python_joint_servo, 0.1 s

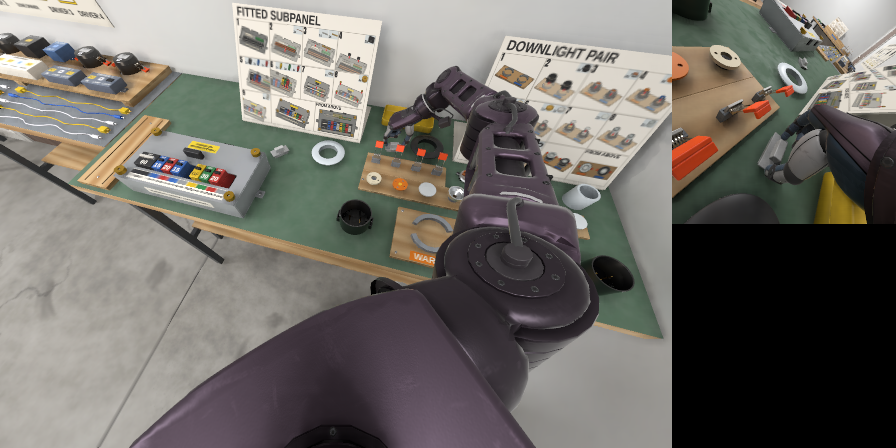R joints 68 60 -84 33 133 -74 -95, 493 -471 873, 0 0 -100, 56 83 0, 25, tips 13 13 104, 13 66 105, 5 36 62, -8 33 55, -18 33 50. Torso joints 674. Base. Camera 107 -36 1376, 41 -23 -88, -50 -87 0
arm.servo_j([1.192, 1.040, -1.459, 0.576, 2.327, -1.286, -1.658])
arm.gripper.move(0.025)
arm.move_thumb(0.013, 0.013, 0.104)
arm.move_index(0.013, 0.066, 0.105)
arm.move_middle(0.005, 0.036, 0.062)
arm.move_ring(-0.008, 0.033, 0.055)
arm.move_little(-0.018, 0.033, 0.050)
torso.move(0.674)
base.move(0.000, 0.000, 0.000)

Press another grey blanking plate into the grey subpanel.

arm.servo_j([1.191, 1.043, -1.459, 0.579, 2.327, -1.285, -1.658])
arm.gripper.move(0.017)
arm.move_thumb(0.013, 0.023, 0.104)
arm.move_index(0.013, 0.056, 0.105)
base.move(0.000, 0.000, 0.001)
